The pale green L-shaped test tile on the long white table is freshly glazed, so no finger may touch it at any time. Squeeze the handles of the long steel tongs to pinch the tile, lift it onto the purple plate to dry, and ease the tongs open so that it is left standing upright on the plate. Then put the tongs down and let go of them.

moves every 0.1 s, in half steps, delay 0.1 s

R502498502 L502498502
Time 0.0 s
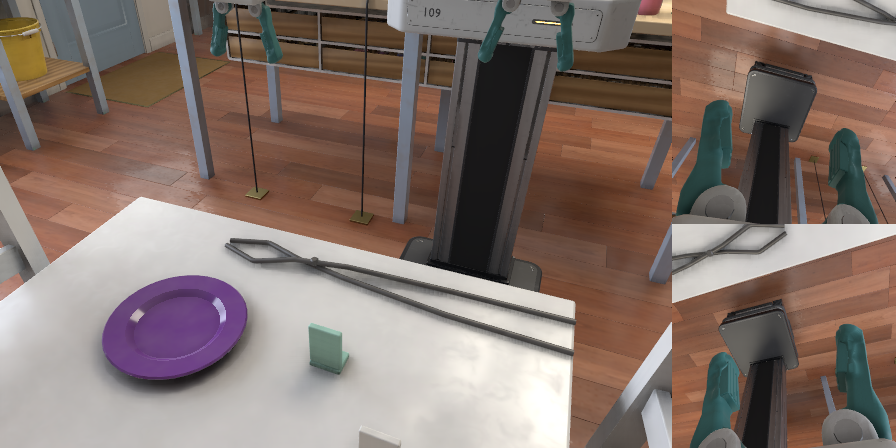C535 R469553427500600500408500539072e512464481 L554547399500600500408500539072e597458455

R502504502 L502504502
R502516502e500520498 L502516502e500520498
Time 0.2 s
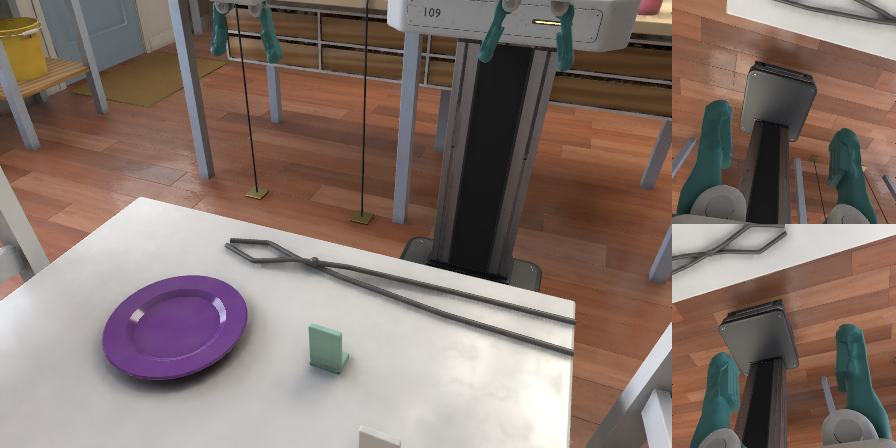C535 R469554427500600500408500539072e512464481 L554548399500600500408500539072e597458454

R500532502e500538500 L502534502e500538498
R500546502e500550498 L502548502e500550498
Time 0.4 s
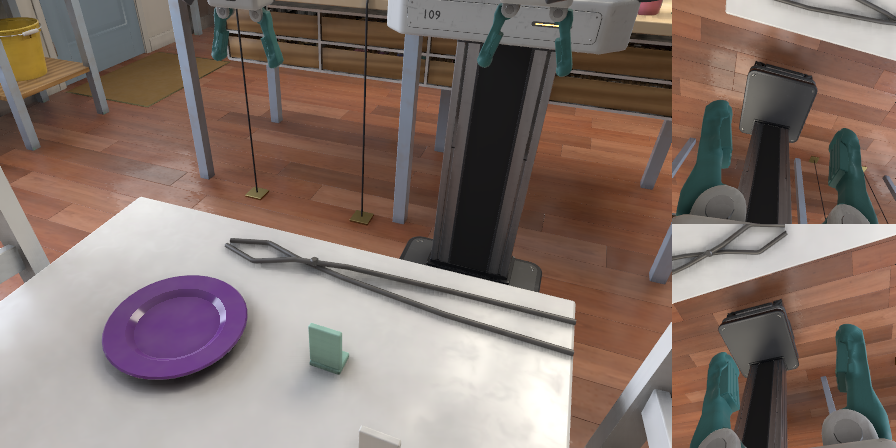C535 R469557427500600500408500539072e512467481 L554551400500600500408500539072e597462454

R500554502e497550496 L500554502e497550495
R502552502e497548496 L500552502e495548497
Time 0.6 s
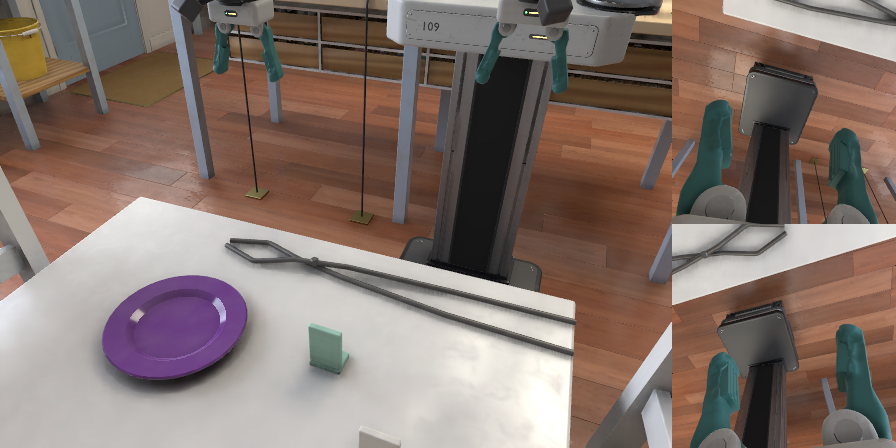C535 R469564427500600500408500539072e512472481 L554558400500600500408500539072e596467454

R502546502e498546498 L502544502e498546498
R502540502e500544498 L502542502e500544498
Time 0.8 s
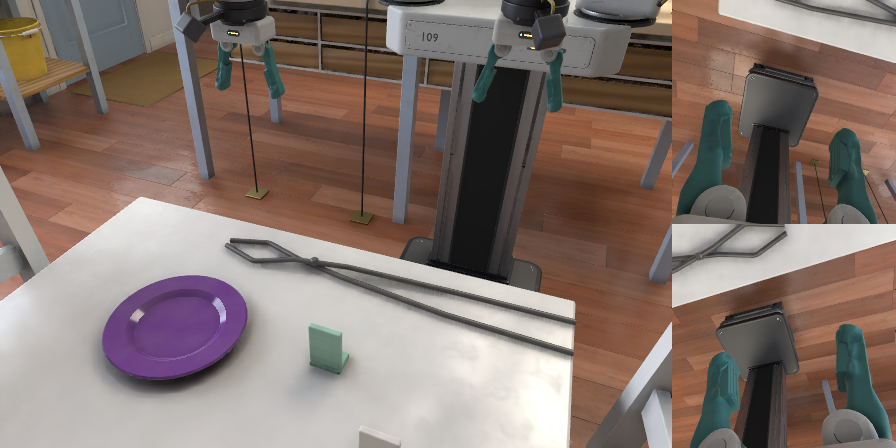C535 R469568427500600500408500539072e511477481 L554562399500600500408500539072e596471454

R502538502e500544498 L502540502e500544498
R502530502e502542502 L502530502e502542502
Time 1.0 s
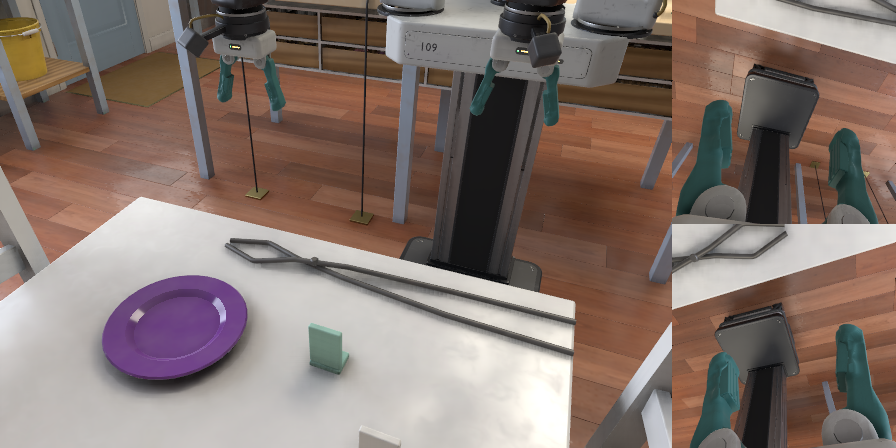C535 R469573427500600500408500539072e511481481 L554567400500600500408500539072e596476454

Re503526504 Le503528504
hold
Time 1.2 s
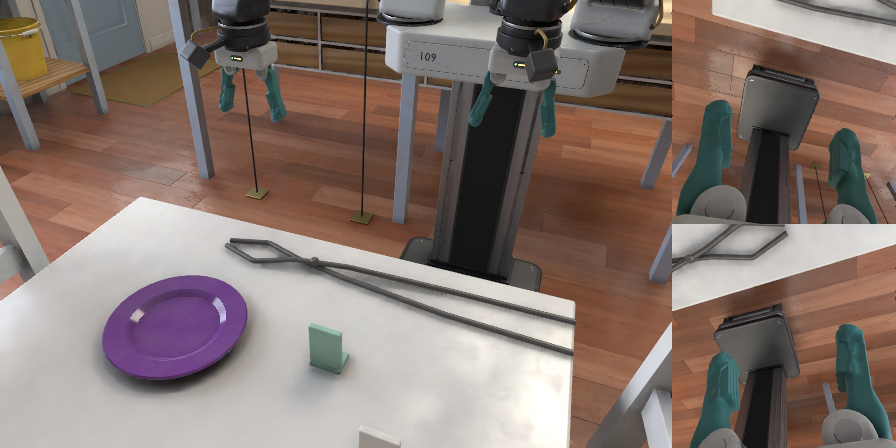C535 R469574427500600500408500539072e512485481 L554568399500600500408500539072e597479455

hold
hold
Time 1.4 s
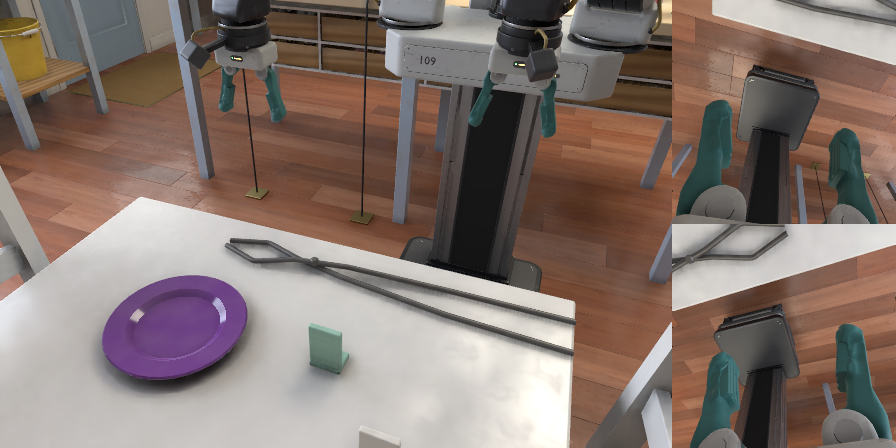C535 R469574427500600500408500539072e512484482 L554568400500600500408500539072e597479455

hold
hold
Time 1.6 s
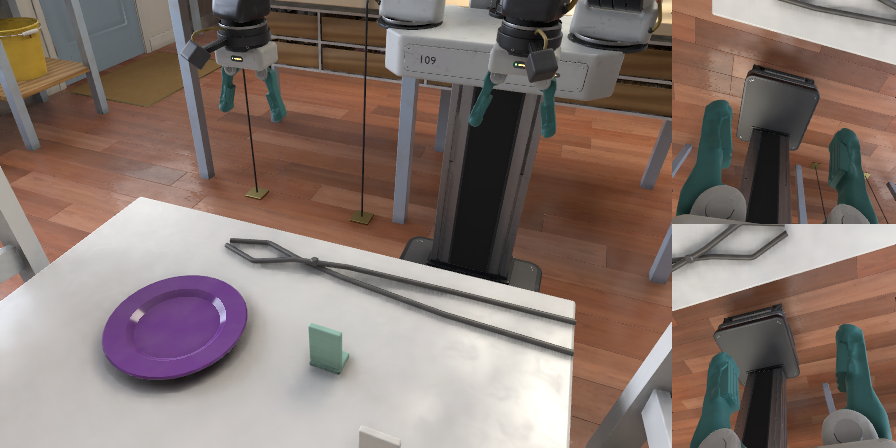C535 R469574427500600500408500539072e512484481 L554568400500600500408500539072e597479455

R502502500500494500460 L498504500500496500486
R501506496500488500460 L492508500500490500500
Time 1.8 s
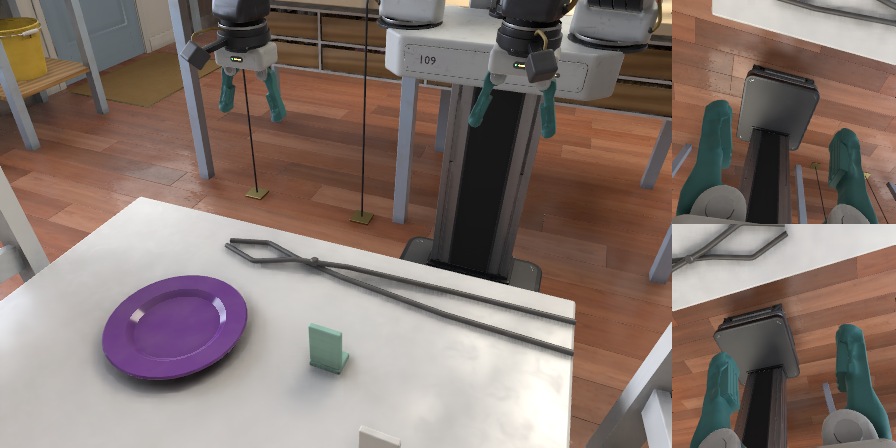C535 R469574427500600500407500537072e512485481 L553569399500600500407500538072e597479454

R500514492500476502460 L485514497500482500500
R498518490502468502500 L479518496498476500500
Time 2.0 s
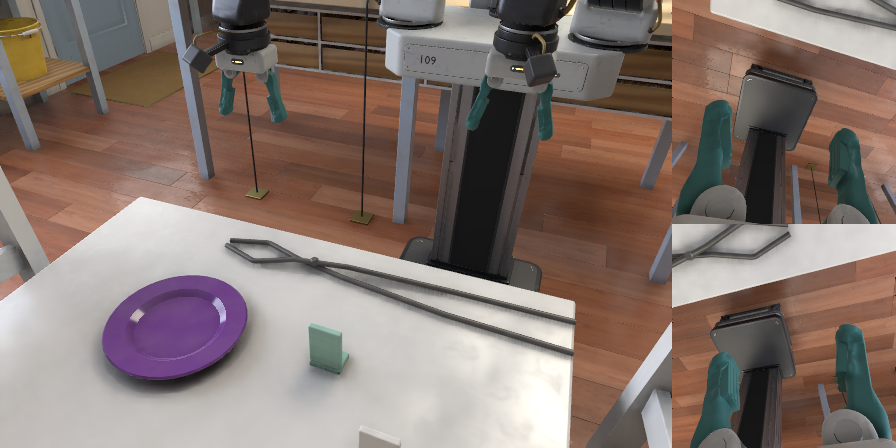C535 R469576425500600501404499528043e511485480 L552570399500600500405500531058e595480453

R500520488502464502464 L477522497498474500500
R500520488502462500500 L475524499500472500500
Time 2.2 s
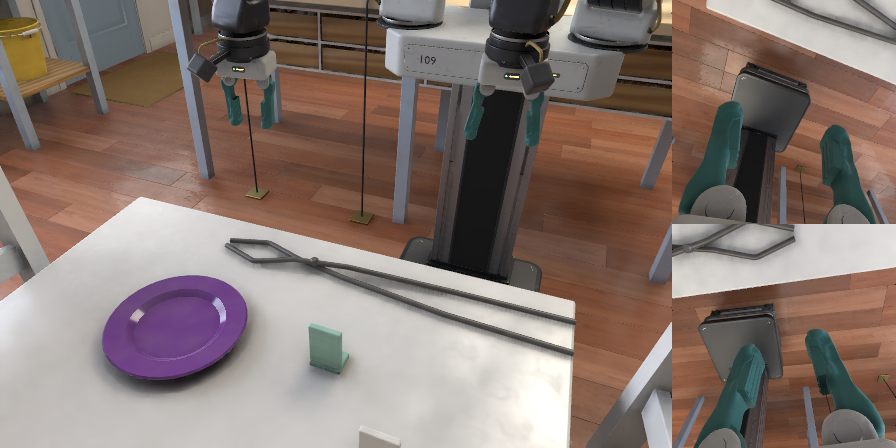C535 R468578424499600502401499516032e510487479 L549573398501600500402501522058e593481452

R500520488500462500500 L477522499500472500500
R500522488500462500500 L477522499500472500500
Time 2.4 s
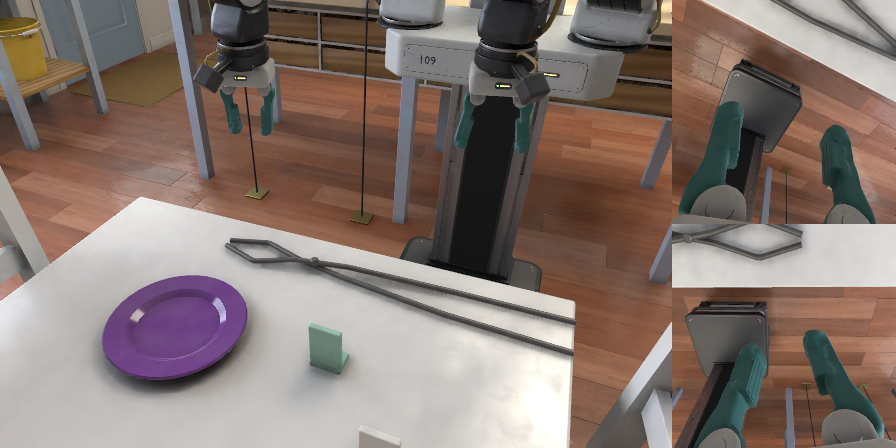C535 R468581423500600502400500502019e508489478 L546575398501600500401501512058e591483451

R500522490502462502500 L479522496498472500500
R500520490502462502500 L479522496498472500500
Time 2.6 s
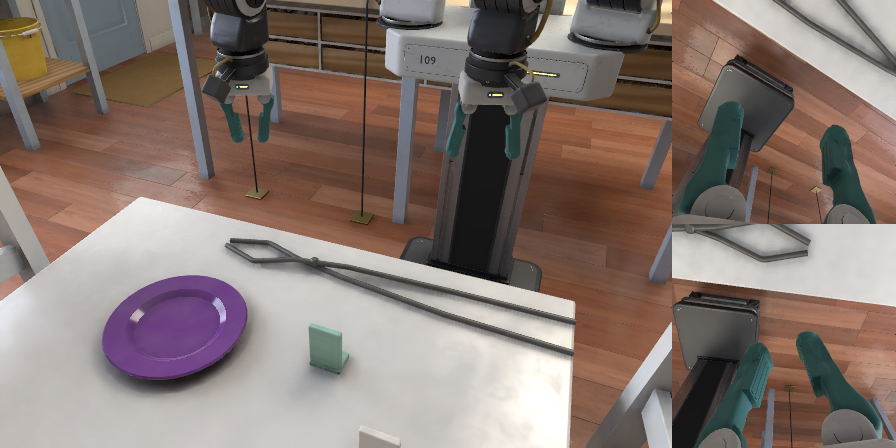C535 R468583422499600503400499492019e507491477 L545577398501600500400501504058e588485450

R500520490502464502500 L479522496498472500500
R500520490500464502500 L479522498500472500500
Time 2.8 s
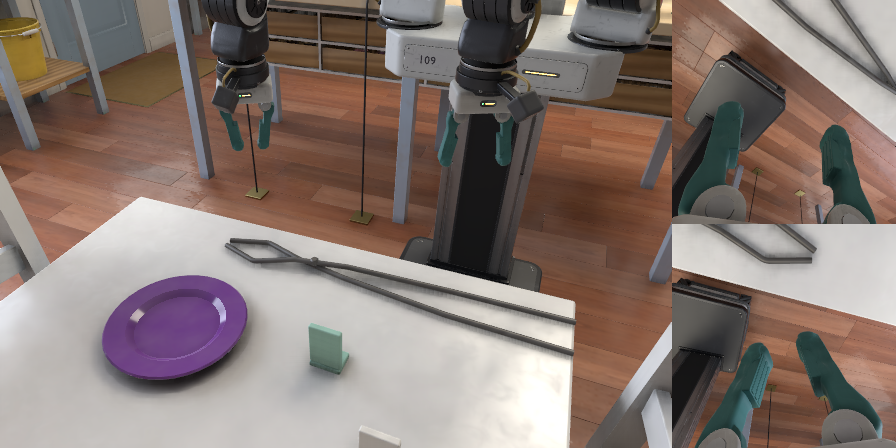C535 R468585421498600503402499479019e506492475 L542579397501600500400501494058e586487449

R500520490500462500500 L481522498500472500500
R500520490500462500500 L481522498498472500500
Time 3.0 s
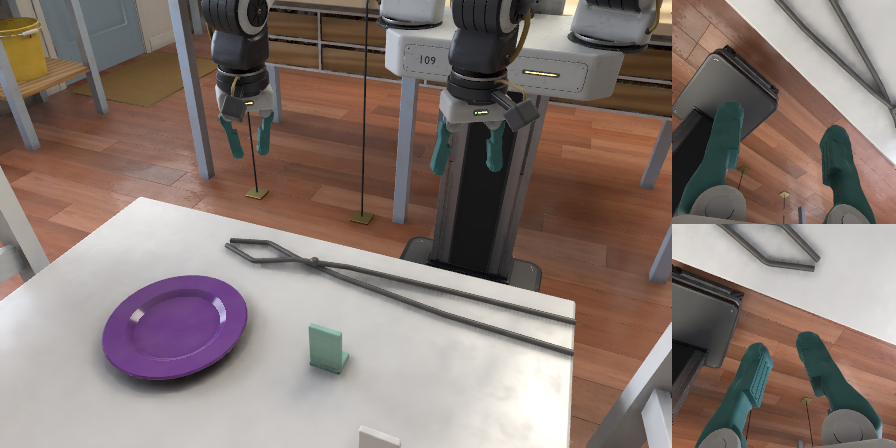C535 R468587419498600503406499466019e505494475 L540582397502600500401502484058e584489448

R500520490502462502500 L483524497498472500500
R500522490502462502500 L483522497498472500500
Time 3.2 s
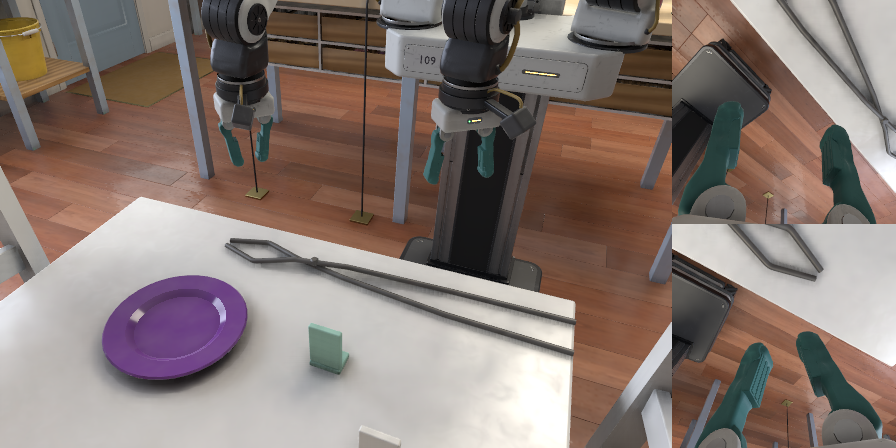C535 R467589418497600504411499454019e504496474 L538584396502600500403502474058e581491448

R500520490502462502500 L483522497500472500500
R500522492500462502500 L483522497500472500500
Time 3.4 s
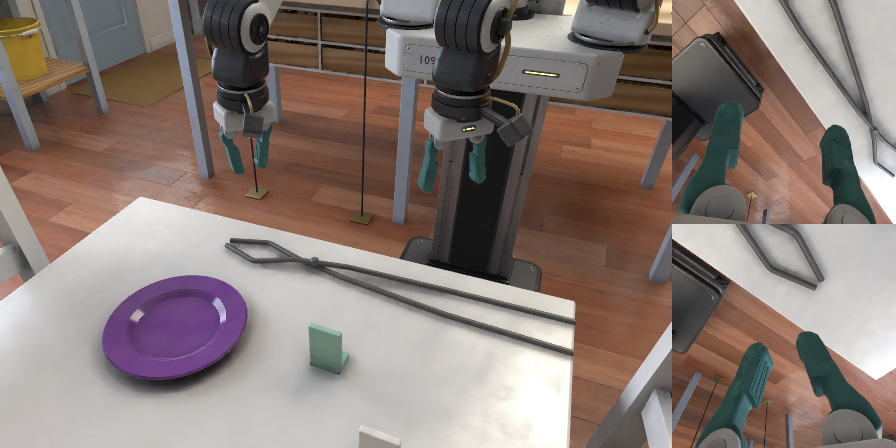C535 R467592417497600504418500442019e503498473 L536587396502600500406502465058e579493447

R500520492500462502500 L484522499500472500500
R501520494502464500500 L484522499498474502500
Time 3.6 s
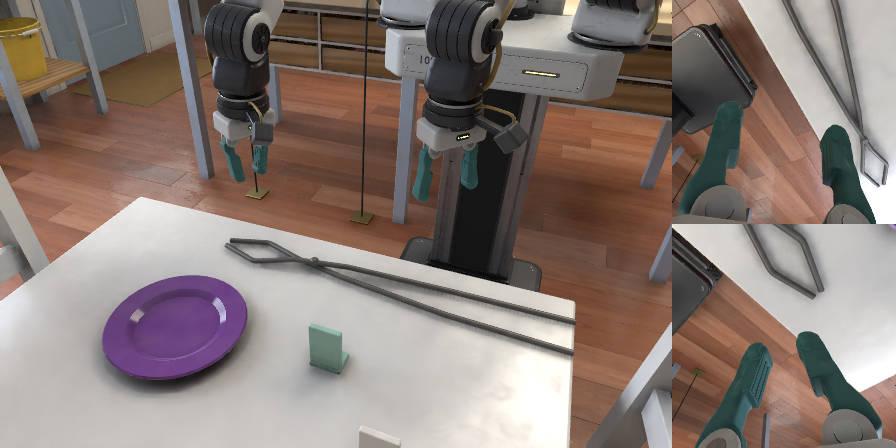C535 R467594416496600504427500432019e502499472 L534589396502600500410502456058e577496447

R500520492502462500500 L485522499498472500500
R500522492500462502500 L487524499498472500500
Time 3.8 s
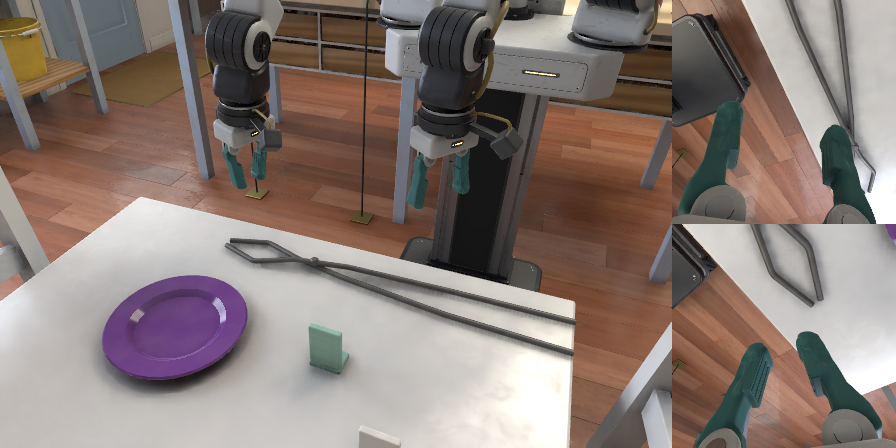C535 R467597415495600504439501420019e501501471 L532592395502600500417502445058e575498446

R500520492500462502500 L487522499500472500500
R503520493502464502500 L487522499500472500500
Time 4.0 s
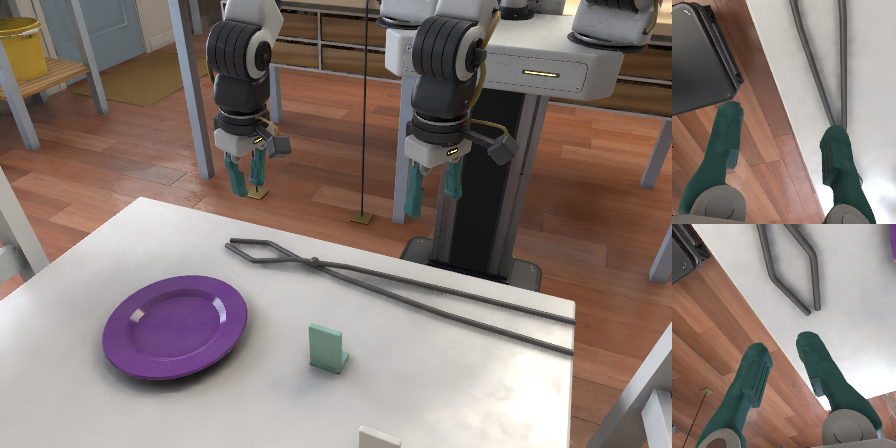C535 R467599414494600504448500415019e500503470 L531594395502600500421502439058e574500446

R501520494502462502500 L487522499500472500500
R501520494502462500500 L487522499498472500500
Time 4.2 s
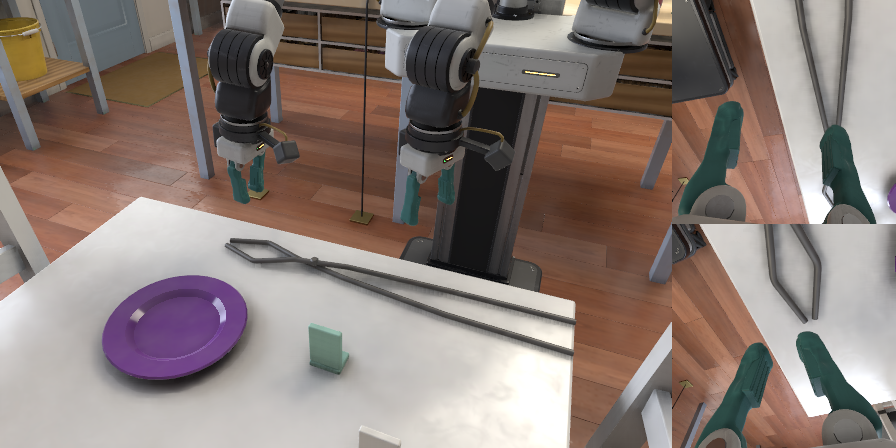C535 R466602413493600504462501407019e499505470 L529597395503600501429502430058e572503446

R501520494500462500500 L489522498498474500500
R501520496500464502500 L490522500498474500500
